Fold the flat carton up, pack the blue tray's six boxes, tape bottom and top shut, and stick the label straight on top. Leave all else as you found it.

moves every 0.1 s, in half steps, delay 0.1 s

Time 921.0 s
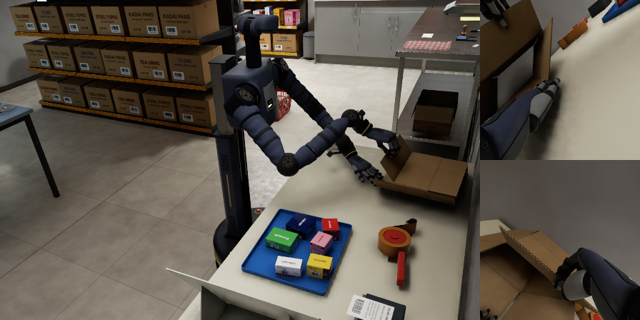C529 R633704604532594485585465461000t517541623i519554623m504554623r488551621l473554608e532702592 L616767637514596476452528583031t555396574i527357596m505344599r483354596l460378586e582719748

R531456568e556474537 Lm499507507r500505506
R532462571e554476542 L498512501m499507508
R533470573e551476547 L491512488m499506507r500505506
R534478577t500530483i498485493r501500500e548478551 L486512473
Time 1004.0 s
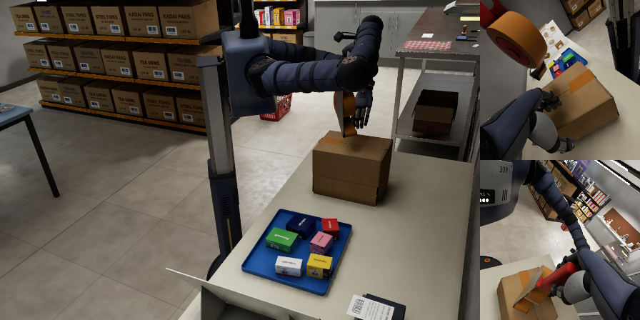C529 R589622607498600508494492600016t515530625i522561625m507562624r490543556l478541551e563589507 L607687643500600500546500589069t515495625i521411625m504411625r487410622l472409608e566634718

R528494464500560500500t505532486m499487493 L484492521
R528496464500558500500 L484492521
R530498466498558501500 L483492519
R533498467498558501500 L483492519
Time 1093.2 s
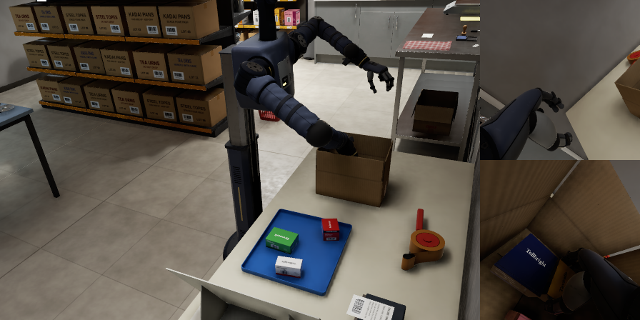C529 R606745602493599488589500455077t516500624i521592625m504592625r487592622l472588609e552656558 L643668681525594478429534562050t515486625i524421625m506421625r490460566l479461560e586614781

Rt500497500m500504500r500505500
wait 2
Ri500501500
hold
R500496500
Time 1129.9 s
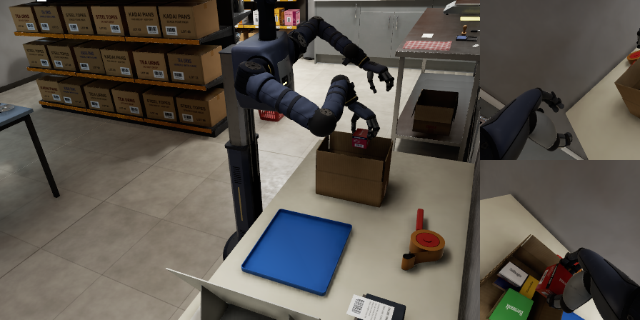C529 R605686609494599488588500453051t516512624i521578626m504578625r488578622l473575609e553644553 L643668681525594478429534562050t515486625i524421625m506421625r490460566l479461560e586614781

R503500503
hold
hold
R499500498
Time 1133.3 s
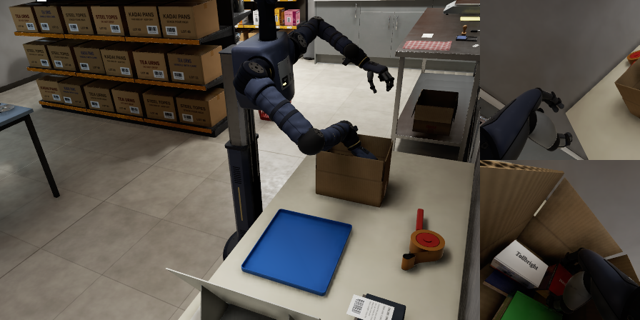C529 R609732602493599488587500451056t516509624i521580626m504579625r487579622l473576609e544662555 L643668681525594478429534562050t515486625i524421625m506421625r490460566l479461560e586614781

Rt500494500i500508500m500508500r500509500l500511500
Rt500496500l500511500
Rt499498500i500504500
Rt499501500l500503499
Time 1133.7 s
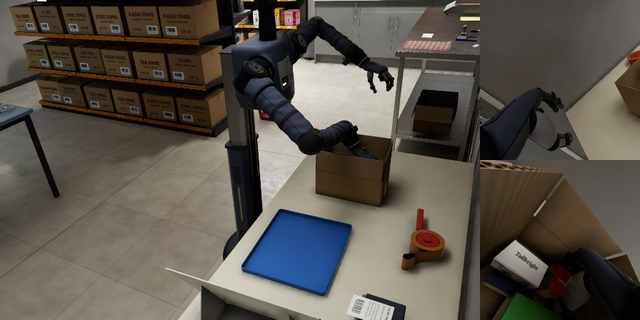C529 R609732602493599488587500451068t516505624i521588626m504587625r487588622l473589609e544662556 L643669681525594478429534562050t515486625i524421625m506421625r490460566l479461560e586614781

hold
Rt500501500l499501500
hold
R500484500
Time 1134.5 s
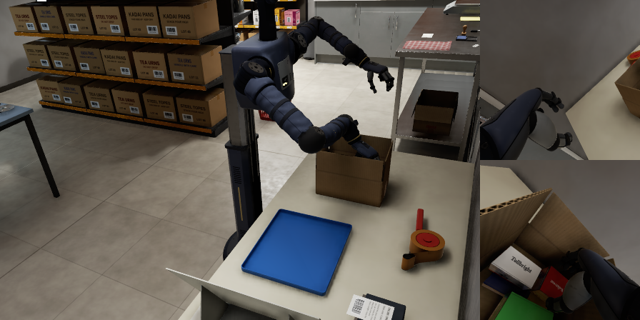C529 R608720602493599488587500451067t515506624i521588626m504588625r487589622l472590609e546656552 L643668681525594478429534562050t515486625i524421625m506421625r490460566l479461560e586614781

R496408512e516466492
R492402520e522462496
R490398525e527460503
R491418522
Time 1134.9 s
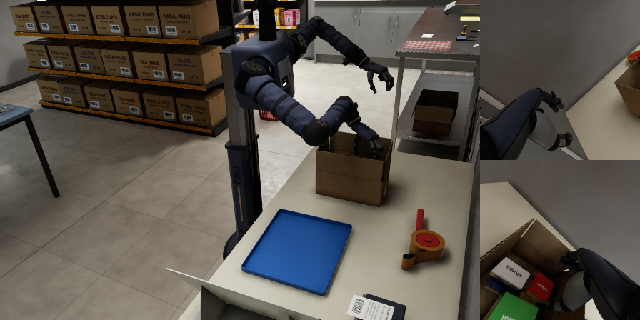C529 R607700605494599488587500451067t515506624i521588626m504588625r487589622l472590609e550648551 L643669681525594478429534562050t515486625i524421625m506421625r490460566l479461560e586614781

R496460512
hold
hold
R499502498
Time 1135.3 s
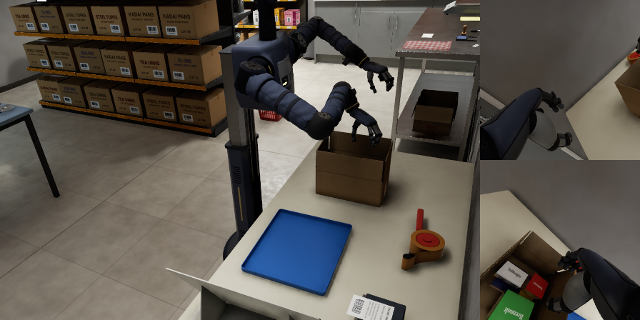C529 R606692607493599488587500451067t515506624i521588626m504588625r487589622l472590609e551646552 L643669681525594478429534562050t515486625i524421625m506421625r490460566l479461560e586614781

hold
B496500503
B486500512
B471499525
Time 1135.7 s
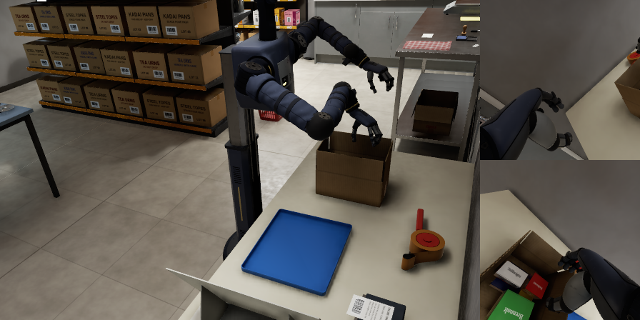C529 R606693607493599488587500452067t515506624i521588626m504588625r487589622l472590609e551647552 L643669682525594478429533562050t515486625i524421625m506421625r490460566l479461560e585614781

B457499537
R489492510 L485494512 B448498543
B443498547
L496498501499500498500 B444498547
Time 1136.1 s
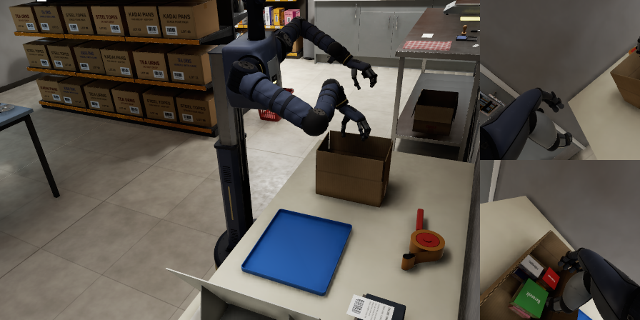C529 R596693624494599488592501460067t515506624i521588626m504588625r487589622l472590609e547647564 L626669702527594480423533555050t515486625i524421625m506421625r490460566l479461560e558614795

B450498542
L506502494 B460499534
B474499522
L507502495 B489500509
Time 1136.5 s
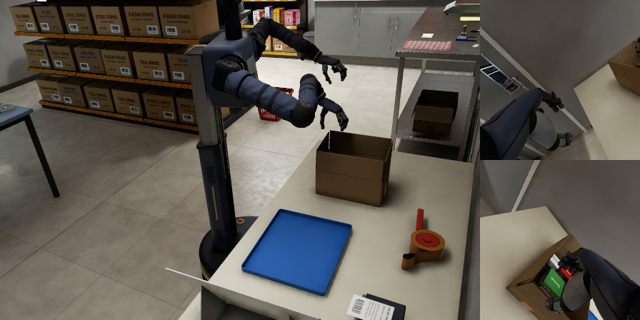C529 R579692646496599487596500473067t515506624i521588626m504588625r487589622l472590609e539647581 L597668727531594484417535544050t515486625i524421625m506421625r490460566l479461560e517613811

R507504495
L511504494
hold
hold
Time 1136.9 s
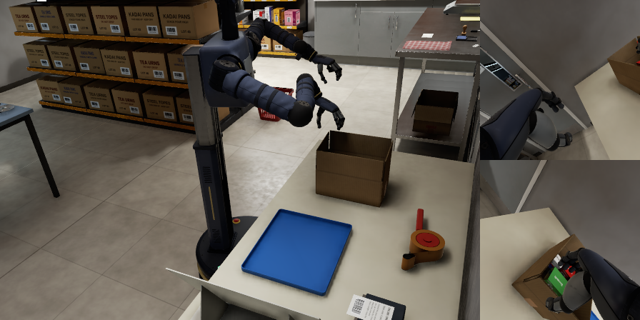C529 R579693647496599487597500474067t515506624i521588626m504588625r487589622l472590609e538647581 L597669728530594484416534543050t515486625i524421625m506421625r490460566l479461560e516614811

hold
hold
hold
hold
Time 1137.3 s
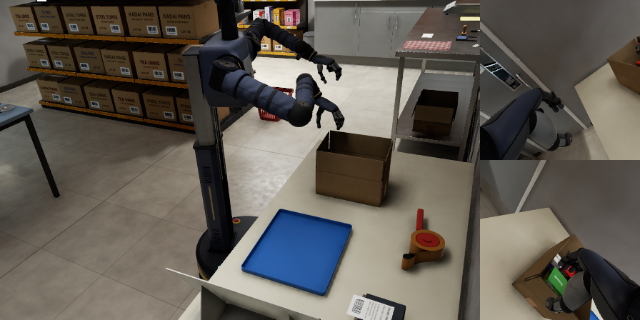C529 R578692647496599487597500474067t515506624i521588626m504588625r487589622l472590609e538647581 L596668728530594484417534543050t515486625i524421625m506421625r490460566l479461560e516614811

hold
hold
Lt500503500i500496501m500498501r500500501
Lt500511501i499487502m499492502r500502512l501501504
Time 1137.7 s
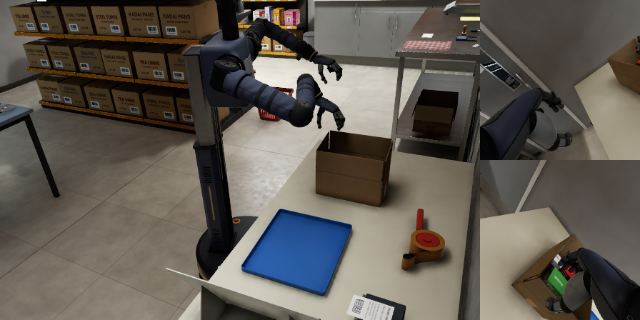C529 R578693647496599487597500474067t515506624i521588626m504588625r487589622l472590609e538647581 L597669728530594484417534543050t515486625i524421625m506421625r490460566l479461560e516614811

Lt500520500i498483500m499483501r498488541l501500525
Lt500522498i498480497m498478499r495456552l497476545
Lm498482498r497433537l491442538
Lr500455514l493442515
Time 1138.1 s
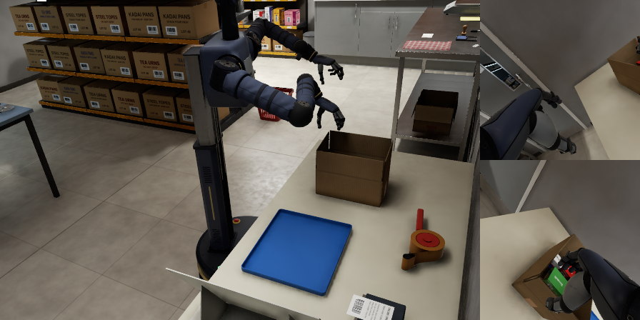C529 R579693647496599487597500474067t515506624i521588626m504588625r487589622l472590609e539647581 L597669728530594484417534543094t515508624i522398625m505400626r486433618l477449601e516614811

Lr502480499l496462495
Lm500499500r501491498l501487495
R504500494t500495500i500504500m500505500r500504500l500504498 L500502494l500494497
R526498471504504505500t500487500i500513500m500513500r500512500l500511495 L499516462501504502500
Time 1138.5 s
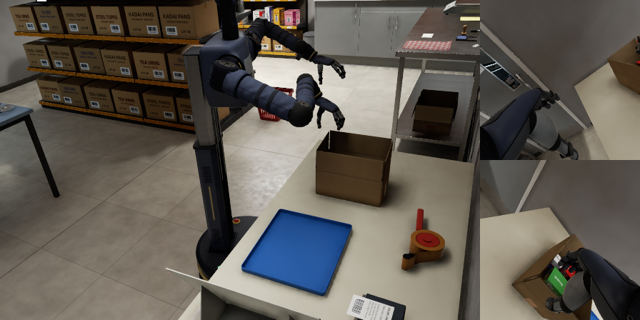C529 R578693647496599487597500474067t515506624i521588626m504588625r487589622l472590609e538646580 L597669728530594484417534543096t515512623i521395624m504393625r488396622l472398603e517614811

R548496444507508508500t500483499i500513500m500517500r500516500 L497530427503510503500l500498499
R560496431510510509500 L493538405504512505500
R561498429512510510500i500505499r500506499l499507497 L488536396503512503500
R560498429512510510500l499506497e485480471 L476536387503512503500
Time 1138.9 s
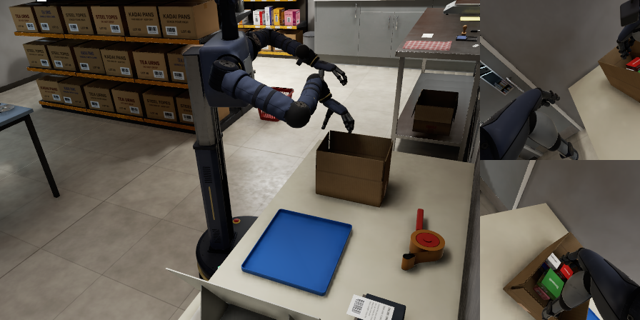C529 R587692638491599491595506469096t515489623i521602625m504605626r487604622l473598606e535645575 L596674715527595484418532548096t515512623i521395624m504393625r488393622l472396602e527631807

R558496430510510509500l499505497e490482478 L466536383503512503500
R558494432510510509500e493486486 L452536379503512503500e565604404
R558496432510510509500 L441538379504510505500e555594395
R560496431510510509500 L427538382504510505500e542586393
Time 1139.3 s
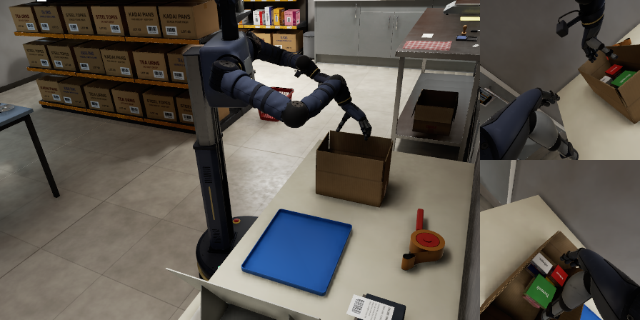C529 R601691621481598502591518463096t515488623i522605624m504606625r487606621l472602603e533641569 L587683687523596484423527557096t515512623i521394624m504393625r488393622l472396602e544661784

R558496430510510509500 L416536390503512503500e523580394
R558496432510510509500 L406536404501512504500e504574401
R558494432509510507500 L400538417501512504500e491566410
R559494434507510508500 L399538432503512503500e482556421
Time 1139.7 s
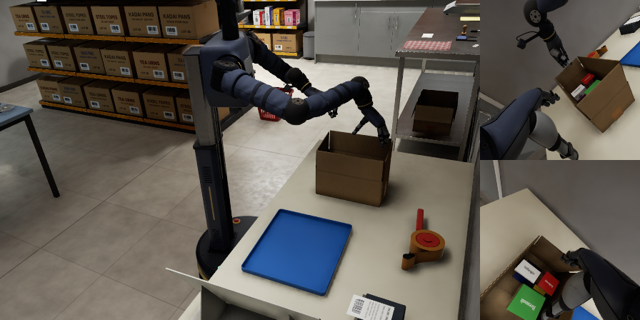C529 R614691606474596511586528458096t515488623i522605624m504606625r487606621l472602604e535638572 L568692664518597485427524564096t515512623i521394624m504393625r488393622l472396602e546677762

R554496438507508508500 L408534446504510505500e479544435
R533498462506506504500 L444522469501506504500e484526463
R512500487 L481508490
R500500500
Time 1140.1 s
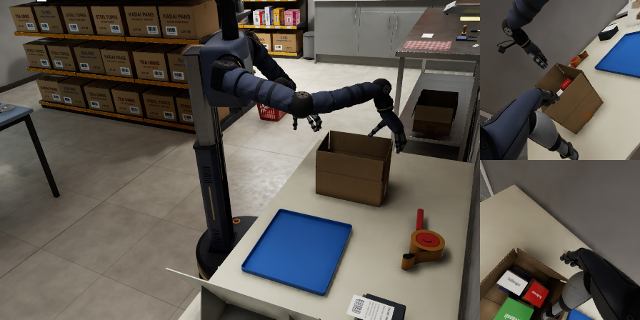C529 R623690596470594517582535455096t515488623i522606624m504606625r487606621l472602604e540636577 L553698654515598486430521568096t515512623i521394624m504393625r488393622l472396602e543684753

hold
hold
hold
hold
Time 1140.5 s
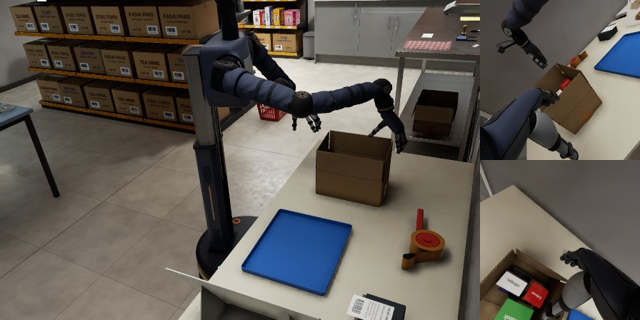C529 R623690596470594517582534455096t515488623i522605624m504606625r487606621l472602604e539636576 L553698654515598485430521569096t515512623i521394624m504393625r488393622l472396602e543683753

R500502500
hold
hold
R500500500
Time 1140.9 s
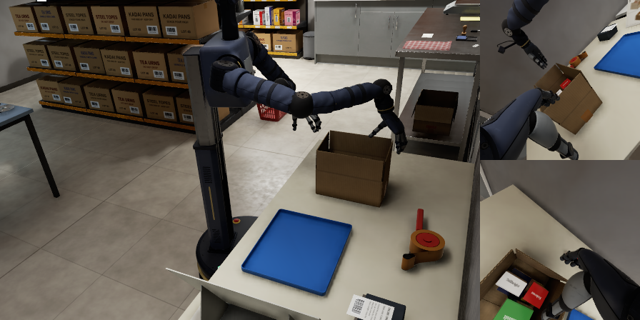C529 R623690596470594517582534455096t515488623i522605624m504606625r487606621l472602604e539636576 L553698654515598485430521568096t515512623i521394624m504393625r488393622l472396602e543683753

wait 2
R496536501 L505536496
R489568506 L512570493
R471558515 L526560484497500499500
R458526524 L540530475496498495500
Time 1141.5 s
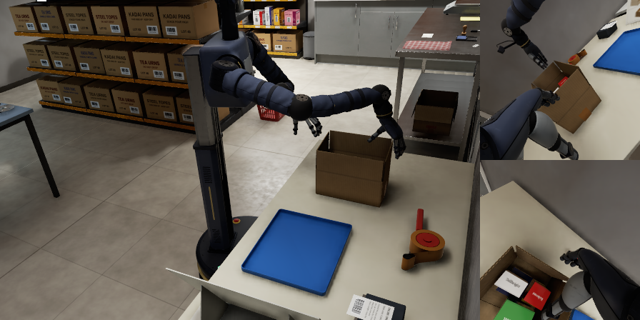C529 R621699597470594517582534455096t515488623i522606624m504606625r487606621l472602604e537641576 L555707653515598486430521569096t515512623i521394624m504393625r488393622l472396602e540685755

R448510527499500498500 L547514470493494492500
R444508529497500497500 L546514468490492489500e502504482
R446512528 L546522468489490487500
R451518528499500498500 L546530468486488486500r499495499
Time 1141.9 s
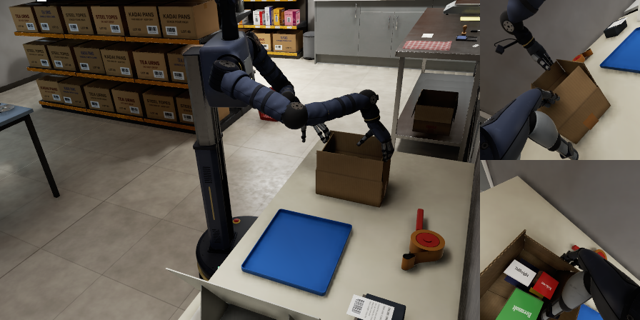C529 R610702603472595515583532454096t515488623i522608623m504609625r487607621l472602604e531645569 L565710647522596481429530564096t515512623i521394624m504394625r488398623l472396602e541686751

R455526527i499497501m500496501r500499501 L540536470486488484500r499494498
R456532526500498500500m500495501e481514488 L537542472488488483500r499494498
R462540524500498500500i499496501m500494501e484514491 L532548476488490485500m500497500
R467546520499500498500m500493501 L527552480488490485500m500495500r501500500
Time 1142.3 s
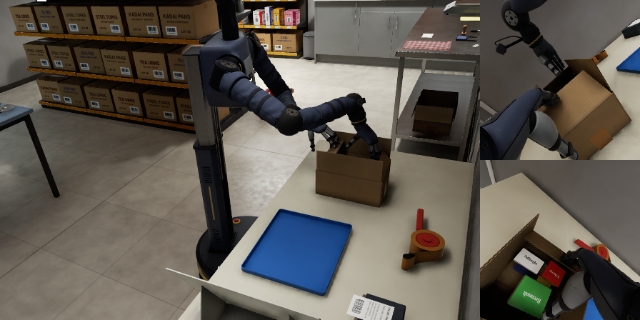C529 R601707608474596514584529454096t515488623i521608623m504611624r487607622l472602604e526648566 L574718640535590474428544554096t515512623i521394624m504397625r487392621l472396602e535691746

R474554516499500498500i500497501m500492501 L522558484488488485500m500495500r500501501e466522476
R479556512499500496500m501492502 L516558486488488485500r500502501e467518474
R482550504493500488500i501501500m501492502 L509544490492494490500e475512479
R487542498486500478500 L504528494496496495500
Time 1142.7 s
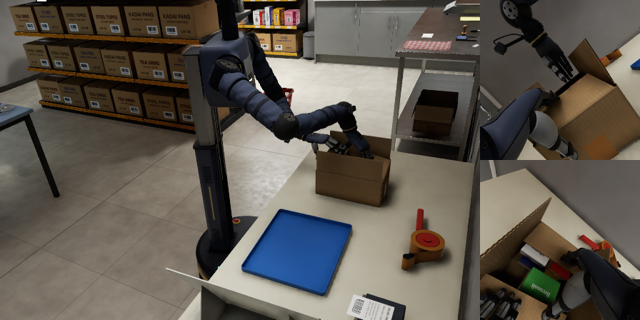C529 R596717611479597512585524454096t515488623i521604624m504606625r487607622l472602604e523653565 L578729636548583470430556544096t515512623i521394624m504391625r487393622l472396602e528695742

R489534498483500470500 Lm500501501
R490528495483500472500 Lm500502501
R496518495491500482500m499499500 L502504499m500503501
Rm499501500 Lm500503500
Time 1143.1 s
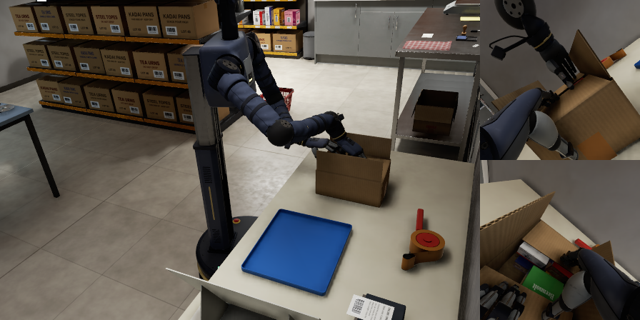C529 R595723610499600501588501452096t515488623i521605624m505602626r487607622l472602603e518657564 L579731636550581469431558543096t515512623i521394624m504392626r487393622l472396602e527695741

Rm499503500
Rm499504500
Rm499505500
hold
Rm499504499 L497494503
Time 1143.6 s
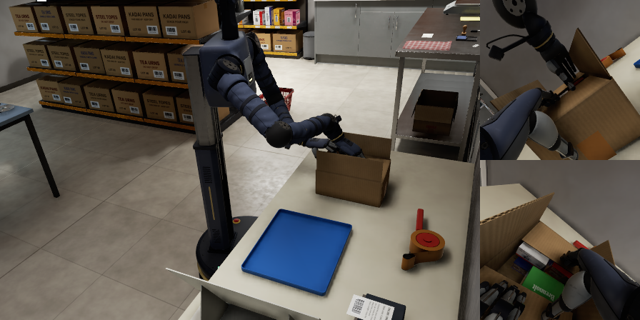C529 R595723610500600501588500452096t515487623i521605624m504603626r487607622l472602603e518657564 L579732636549582470430558543096t515512623i521394624m504394625r487393622l472396602e527695741

R501506497498500501500m499504499 L475468518
Rm499504499 L450442533
R499506498 L437436542e482498551
Rt499502500m500502500 L434438547500502500500e483494553
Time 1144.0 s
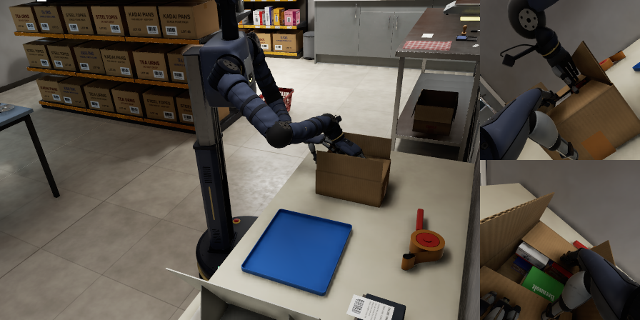C529 R595723610500600500588500452096t515487623i521605624m503607625r487607622l472602603e518657564 L571723641549582470430558543096t515512623i521394624m504394625r487393622l472396602e524695748

L447430547500510500500e497484561
Rt499501500 L471424543500522500500e521468569
L526440531497538497500e565440579
L578462523495550498500e596410584
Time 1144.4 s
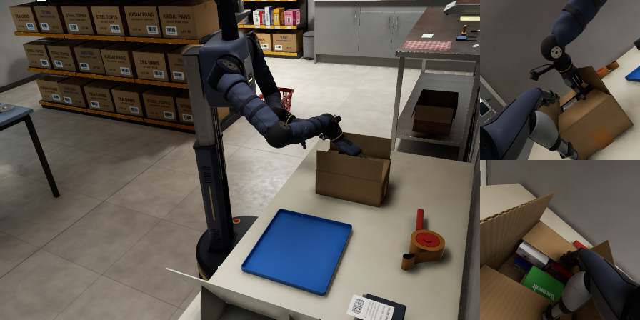C529 R595723610500600500588500452096t516488623i521605624m503608625r487607622l472603603e518657564 L562708650545581464436558550096t515512623i521394624m504394625r487393622l472396602e529688763

Rm501500500 L610480522495556498500e600392576
Rm501499501 L621492524493558498500e590392555
Rt499502500 L626498525493558498500
Rt499503500 L627498526493556498500
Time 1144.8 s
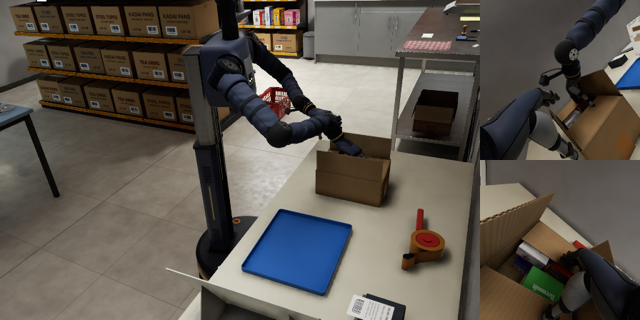C529 R595723610500600500588500452096t515487623i521605624m504607625r487607622l472603603e518657564 L584705654528579445463562569096t515512623i521394624m504394625r487393622l472396602e548666775

Rt499503500 L621498524494554500500
Rt499504501m500498500 L612498521496550499500
L593500515496544499500
L567506510497540499500
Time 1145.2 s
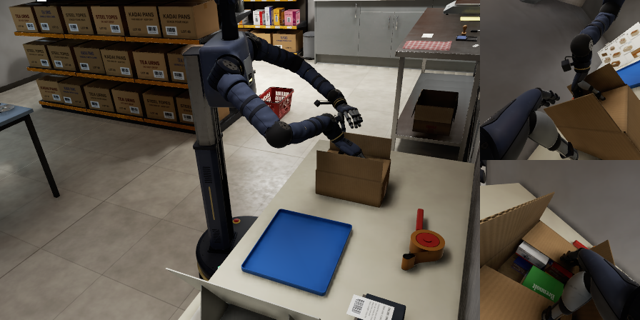C529 R595723610500600500588500452096t515488622i521605624m504608625r487607622l472603603e518657564 L608704659506576435492565575096t515512623i521394624m504394625r487393622l472396602e563656764

Rm501498500 L551510507497538499500
Rt500505501 L533526499497528499500
L507554483500516500500
Rm501497501 L483554464504506499500
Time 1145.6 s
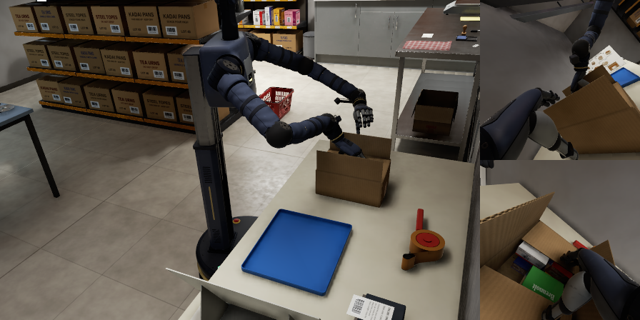C529 R595723610500600500588500452096t515489623i521605624m504607625r487607622l472603603e518657564 L616707659492574433510567574096t515512623i521394624m504394625r487393622l472396602e568657750

Rt499502500 L470528447506500498500
Rm500497501 L465512438510498498500
L464516436516500498500
L466530440520500497500
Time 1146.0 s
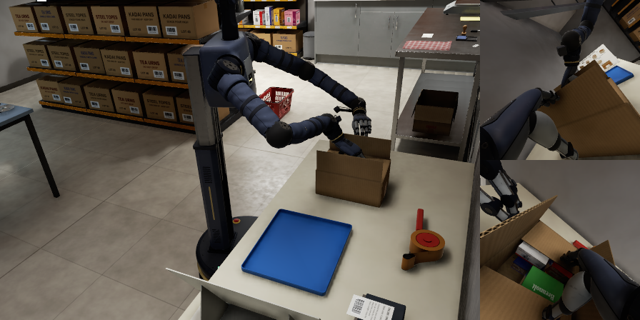C529 R595723610500600500588500452096t515491623i521605624m504607625r487607622l472603603e518657564 L610715648490578438512563577096t515512623i521394624m504394625r487393622l472396602e568659741

Rt501501500 L469546443524500496500
L475556456524500496500i500502501
L486560473522500496500i500503501
Rt501501501 L493550488518500498500
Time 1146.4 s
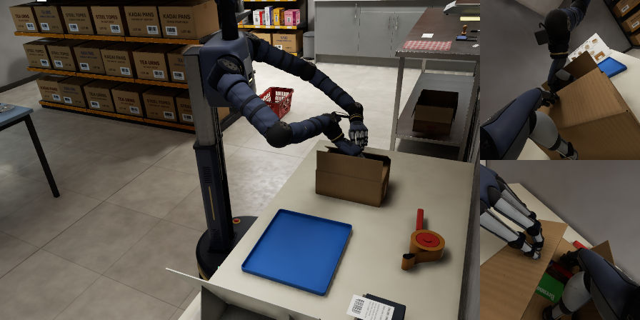C529 R595723610500600500588500452096t515491622i521605624m505606625r487607622l472603603e518657564 L605724639492586450513551585096t515512623i521393624m504393625r487393622l472396602e569660734

hold
Li500502501
hold
Rt501501500
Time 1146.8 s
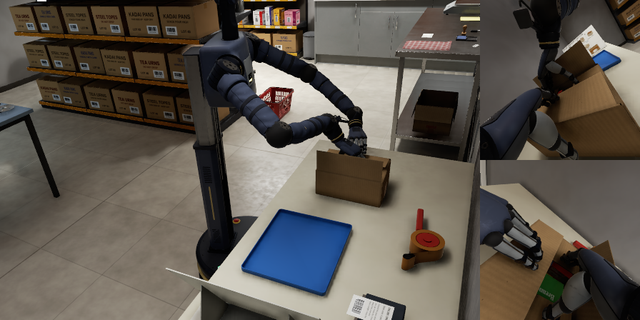C529 R595723610500600500588500452096t515491623i521605624m505606625r487607622l472603603e518657564 L604728638493589454514546587096t515512623i521394624m504392625r487393622l472396602e569660732

R501490496t501501500m499498500 Lm500502501
R497448492 Li500502500
R493412486500496500500t500499500m499499500e493456469 Lm500502501
R486398478501486496500t500497500m500501500e477444455 L500506500
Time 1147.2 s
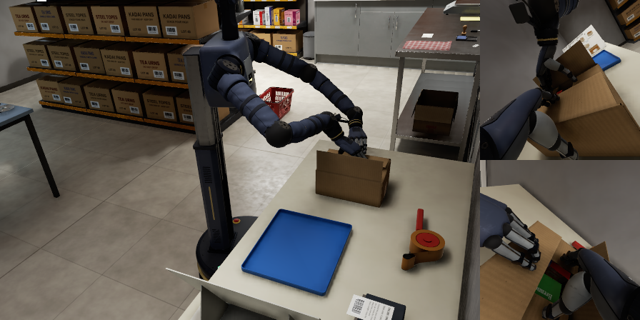C529 R594716609500600500588500453096t516492623i521605624m504604625r487607622l472603603e517653561 L604728638493589454514546587096t515512623i521394624m504393625r487393622l472396602e569660732

R474406469499476492500t499496500m500502500e454446444 Li500503501m500503501
R465420462500466489500e431448438 Li500504501
R460442453502458487500t500499500e410450439 Li499505502m499503501
R456472448501454485500 Li499506502
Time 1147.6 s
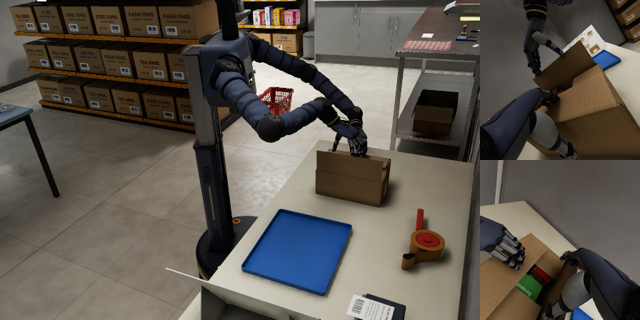C529 R589699603506600500594494468096t515488623i521605624m504606625r487607622l472603603e508644551 L604728637493589454514546587096t515512623i521395624m504393625r487393622l472396602e569660732

R451496447501452485500 Li499507502
R452510449501450485500 Li500507502
R454512449500450483500 Li500507502
R452516449500450483500
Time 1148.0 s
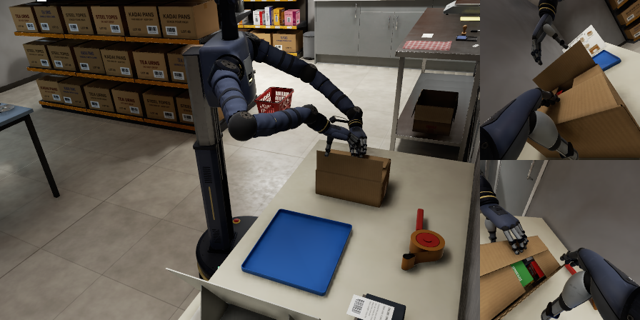C529 R578696591518598505598481508096t515488623i521605624m504606625r487607622l472604603e480633540 L604728637493589454514546587096t515512623i520398625m504395626r487393622l472396602e569660732

R458516456501456485500 Li500507501m501500500
R476514470500472489500
R492516484501486496500 Lm500499500
R495520493501490497500 Li501507502
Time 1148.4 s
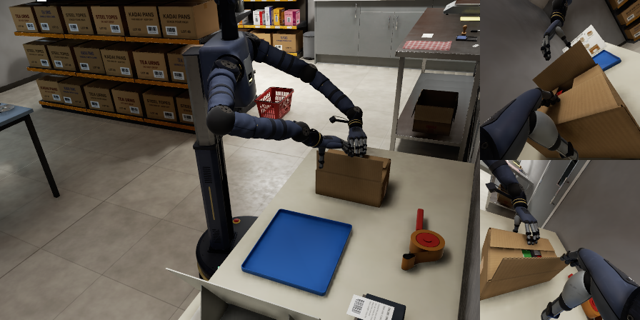C529 R571698584526596510591472532096t515488623i521605624m504606625r487607622l472604603e471628539 L604728637493589454514546588096t515512623i520399625m504395626r487393622l472396602e569660732

R494518494501490497500 Li501508502
R491518493499492498500 Li500510502m500499499
R492518495499490498500 Li500511503
R494518494501490497500e510488498 Li500511503
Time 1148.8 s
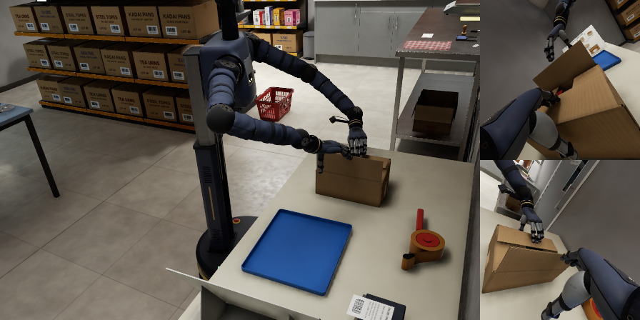C529 R569702583527595513587470539096t515488623i521605624m504606625r487607622l472604603e472627539 L604728637493589454514546588096t515512623i521399625m504394625r487393622l472396602e569660732

R502518499e521488499 Li500509502e499498498
R509524512499498498500e527502499
R512526521e518526502 Li500507501e501502504
R513524525e509540507
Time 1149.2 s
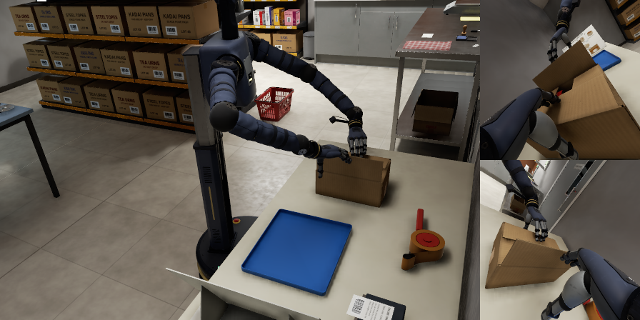C529 R570707584528595514585469542096t515488623i521605624m504606625r487607622l472604603e476627539 L604728637493589454514546588096t515512623i521400626m504394625r487393622l472396602e569659732

R519520536e507554508
R529516551499502498500e517562513
R534522560501502496500i500501500 Li500509502
R535532562502502495500
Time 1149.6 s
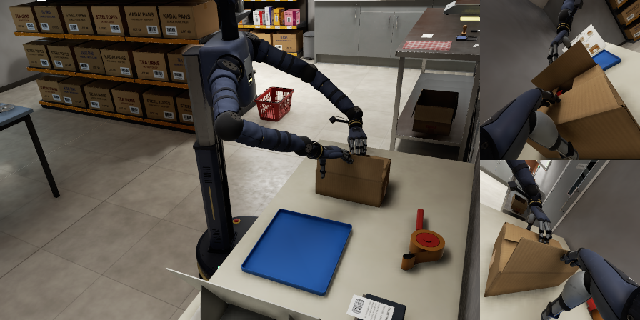C529 R575711592529595514585468542096t515488623i520603625m504606625r487607622l472604603e479640541 L604728637493589455514546588096t515512623i520402626m504394625r487393622l472396602e569659732

R531548555502500495500i502504499
R527560545i503504499 Li501503501
R520564533501498497500i503504499
R513562523 Li501502500
